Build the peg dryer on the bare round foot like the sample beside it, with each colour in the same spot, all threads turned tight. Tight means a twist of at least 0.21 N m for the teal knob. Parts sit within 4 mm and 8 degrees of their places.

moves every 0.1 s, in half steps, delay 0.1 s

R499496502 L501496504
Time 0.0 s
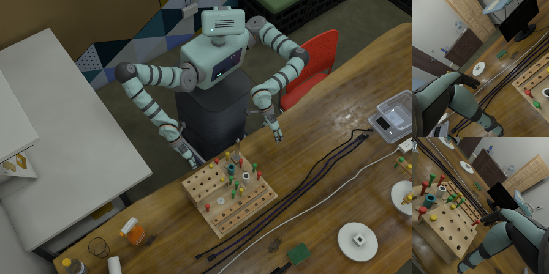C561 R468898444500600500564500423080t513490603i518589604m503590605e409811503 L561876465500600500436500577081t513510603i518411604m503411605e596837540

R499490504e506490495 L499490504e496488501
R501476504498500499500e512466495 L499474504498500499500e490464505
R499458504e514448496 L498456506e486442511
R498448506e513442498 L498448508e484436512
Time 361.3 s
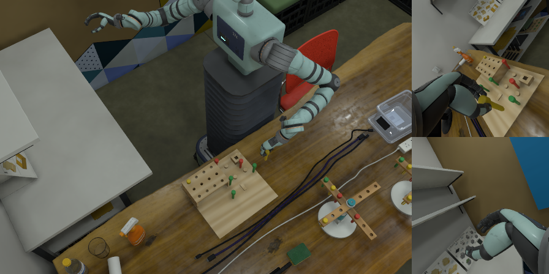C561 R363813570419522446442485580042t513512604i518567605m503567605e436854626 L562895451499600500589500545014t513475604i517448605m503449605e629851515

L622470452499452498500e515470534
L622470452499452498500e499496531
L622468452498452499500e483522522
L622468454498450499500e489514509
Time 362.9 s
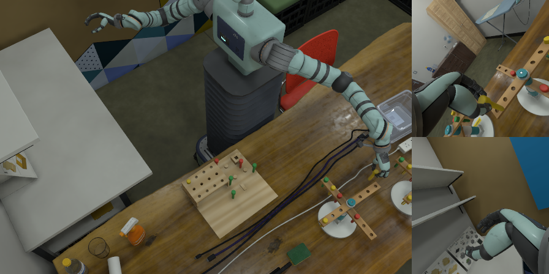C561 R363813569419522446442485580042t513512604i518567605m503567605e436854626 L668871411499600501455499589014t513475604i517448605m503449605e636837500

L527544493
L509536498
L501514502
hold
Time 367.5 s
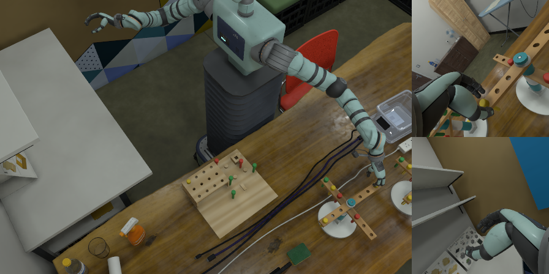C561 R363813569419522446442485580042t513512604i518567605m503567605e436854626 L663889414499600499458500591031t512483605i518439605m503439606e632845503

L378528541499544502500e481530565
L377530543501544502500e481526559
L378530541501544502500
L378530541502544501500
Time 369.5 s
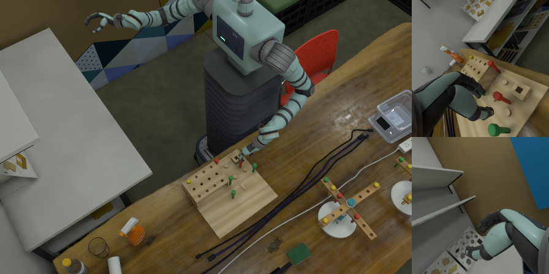C561 R363813570419523446442485580042t513512604i518567605m503567605e436853626 L535923460500600500592500539031t512483605i518439605m503439606e606871522

L481514507499508502500
L495502503
hold
hold
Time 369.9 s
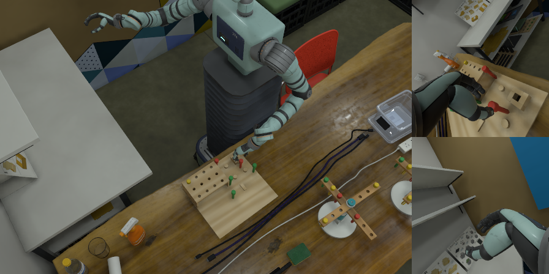C561 R363813570419523446442485580042t513512604i518567605m503567605e436854626 L531925462500600500594500534031t512483605i518439605m503439606e603873520

hold
hold
L502500499
hold
L502498499
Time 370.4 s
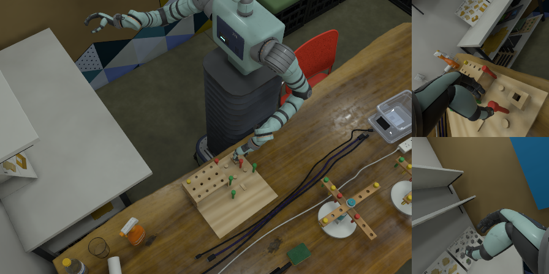C561 R363813570419523446442485580042t513512604i518567605m503567605e436854626 L531926461500600500594500534031t512483605i518439605m503439606e603873520

hold
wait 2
L501518498
L501536496
L501538496
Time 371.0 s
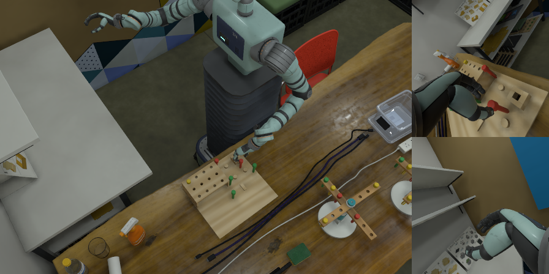C561 R363813570419523446442485580042t513512604i518567605m503567605e436854626 L531927461500600500594500534031t512483605i518439605m503439606e603874520

L501532498
L500520500
hold
hold
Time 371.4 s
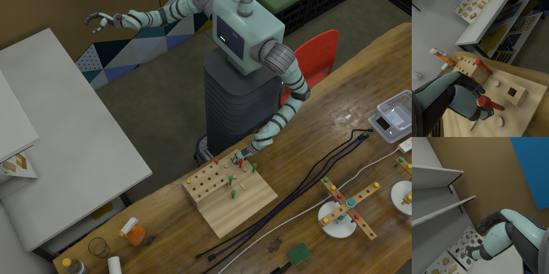C561 R363813569419523446442485580042t513512604i518567605m503567605e436854626 L531935461500600500594500534031t512483605i518439605m503439606e601874519

hold
Lt500493500i500506500m500506500
Li500511500m500511500
Lt500493500i500506500m500506500
Lt500494500i500506500m500506500
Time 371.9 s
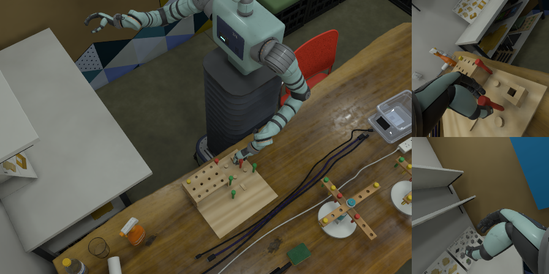C561 R363813570419523446442485580042t513512604i518567605m503567605e436854626 L531935461500600500594500534022t513478605i518444606m503444606e601874519

Lt500498499i500502499m500501499
Lt500495499i500505499m500503499
Lt501491497i500506498m500504498
Lt501489497i499507498
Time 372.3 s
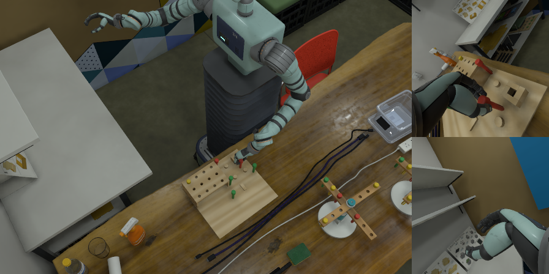C561 R363813570419523446442485580042t513512604i518567605m503567605e436854626 L531935461500600500594500534016t513476605i518448605m503447605e601874519

L502482501t501493498i499504499
L502454501t500492498i499505499m501504499e507496504
L503422497e513494500
L506398493i500506498e522490488
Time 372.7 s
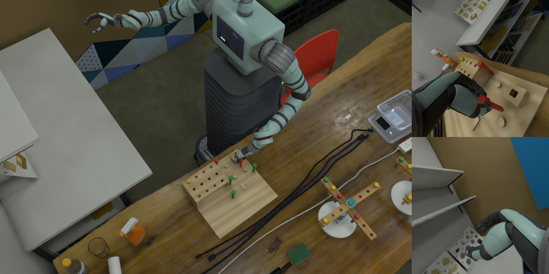C561 R363813569419523446442485580042t513512604i518567605m503567605e436854626 L531930461500600500594500534014t513475604i517448605m503448605e602874520

L517392484502496501500t500490498i500507498e529484479
L536406469502488501500t501489497m500505498e533482474
L556426450500478500500
L574448432500468500500
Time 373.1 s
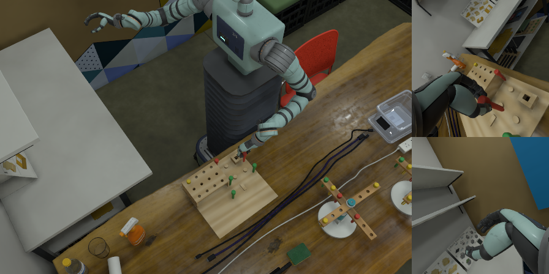C561 R363813570419522446442485580042t513512604i518567605m503567605e436853626 L535909457500600500592500538014t513475605i518449605m504448606e608871516

L588458421500464500500e530476482
L595466417500462500500e526478483
L596468415500462500500e525478478
L594468415498462499500e523480471
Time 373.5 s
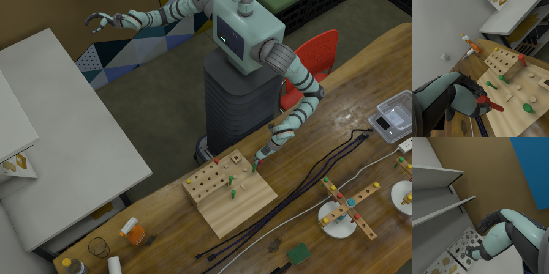C561 R363813569419522446442485580042t513512604i518567605m503567605e436853626 L553899441500600501580500560013t513475605i518449606m503448606e615866511

L594468415499462498500e520480468
L596468415499462498500e514482465
L596466413498462499500e514480460
L596468415498462499500e511480455
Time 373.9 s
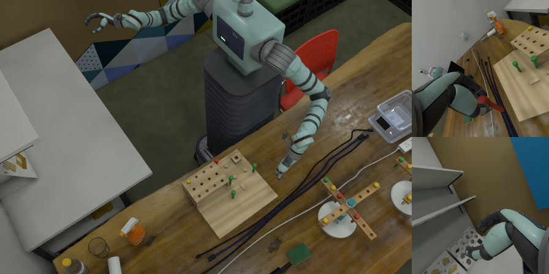C561 R363813569419522446442485580042t513512604i518567605m503567605e436853626 L573893422500600501560500580013t513475605i518449606m503448606e620861504

L596468415498462499500e508480452
L596468415499462498500e503478447
L594468415501462498500e500476442
L594468415499462498500e498474437
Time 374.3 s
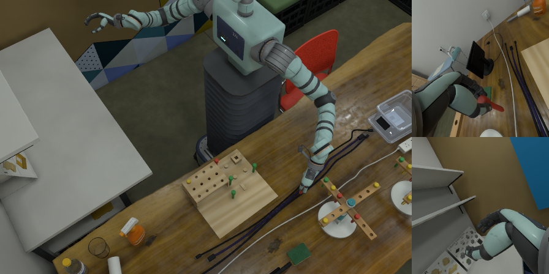C561 R363813569419522446442485580042t513512604i518567605m503567605e436854626 L594886403499600500535500594013t513475605i518449606m503448606e622856493

L593468417499462498500e494470436
L592468421499462498500e490466433
L575476434498468499500
L550492456499480498500
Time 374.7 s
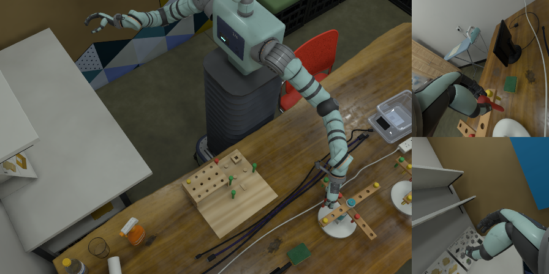C561 R363813569419522446442485580042t513512604i518567605m503567605e436853626 L614879384499600501508499600013t513475605i518449606m503448606e620849479

L528500477499488498500
hold
Lt500491498i500506498m500504499
L499498504499500498500t500493498i500505498
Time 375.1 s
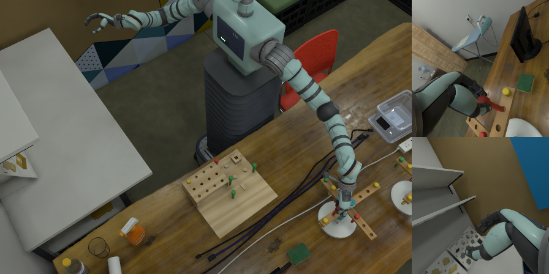C561 R363813569419523446442485580042t513512604i518567605m503567605e436854626 L621879378499600501497499600013t513475605i518449606m503448606e619846473

hold
hold
Li499504499m500503499
hold
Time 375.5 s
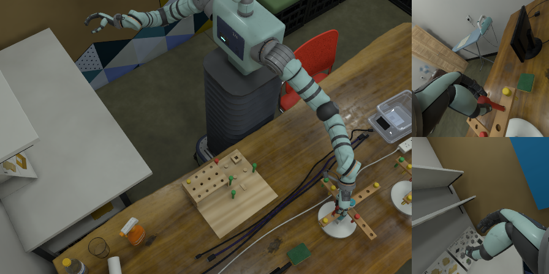C561 R363813569419523446442485580042t513512604i518567605m503567605e436854626 L621879378500600500497500600014t513475605i518449605m503449606e619846473

L499494504
hold
hold
hold
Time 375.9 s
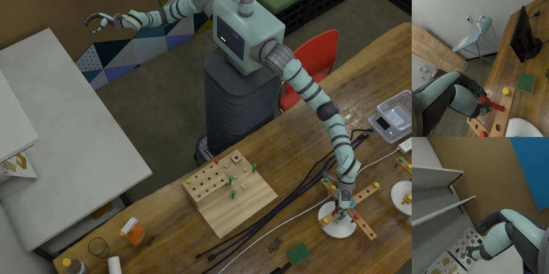C561 R363813569419523446442485580042t513512604i518567605m503567605e436854626 L621879378500600500497500600014t513475605i518449605m503448606e619846473

L498502501496500499500
L498506501494500498500
L498510501494500498500
L499516502
